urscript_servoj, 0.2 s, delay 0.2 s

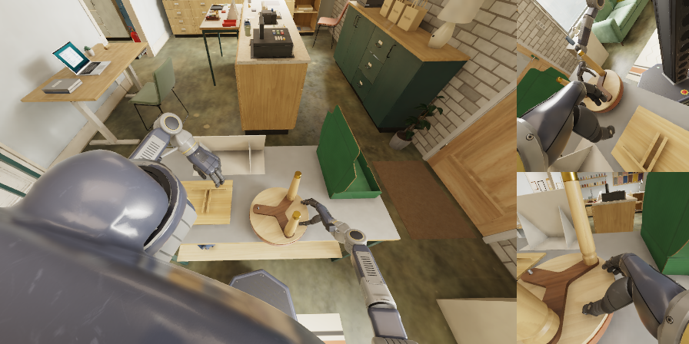R joints 32 19 -63 54 96 -36 -45, 480 29 73, -18 69 -70, 91 38 14, 86, tips 25 -3 125, 21 98 126, 4 98 125, -13 100 122, -28 99 105. L joints 100 57 -82 92 95 -101 -92, 322 386 274, 0 -1 -100, -8 100 -1, 52, tips 15 -14 124, 24 -80 125, 6 -81 125, -10 -40 66, -22 -39 59. Torso joints 776. Base. Head 32 54. Camera 118 40 829, 49 31 -82, 53 -85 -1
servoj([0.5598, 0.3339, -1.0996, 0.9419, 1.6765, -0.6358, -0.7770]) # right
rq_move(27) # right
set_thumb([0.025, -0.003, 0.125]) # right
set_index([0.021, 0.098, 0.126]) # right
set_middle([0.004, 0.098, 0.125]) # right
set_ring([-0.013, 0.100, 0.122]) # right
set_little([-0.028, 0.099, 0.105]) # right
servoj([1.7509, 0.9894, -1.4275, 1.6136, 1.6504, -1.7590, -1.6109]) # left
rq_move(118) # left
set_thumb([0.015, -0.014, 0.124]) # left
set_index([0.024, -0.080, 0.125]) # left
set_middle([0.006, -0.081, 0.125]) # left
set_ring([-0.010, -0.040, 0.066]) # left
set_little([-0.022, -0.039, 0.059]) # left
set_torso([0.776])
set_base([0.000, 0.000, 0.0000])
set_head([0.5569, 0.9408])

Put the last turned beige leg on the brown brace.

servoj([0.5510, 0.3201, -1.0895, 0.9306, 1.6949, -0.6283, -0.8242]) # right
rq_move(25) # right
set_thumb([0.015, -0.004, 0.125]) # right
set_index([0.021, 0.097, 0.126]) # right
set_ring([-0.012, 0.098, 0.122]) # right
servoj([1.8313, 1.0240, -1.3421, 1.4014, 1.6457, -1.7341, -1.6347]) # left
rq_move(117) # left
set_little([-0.022, -0.040, 0.059]) # left
set_base([0.000, 0.000, -0.0002])
set_head([0.5559, 0.9407])
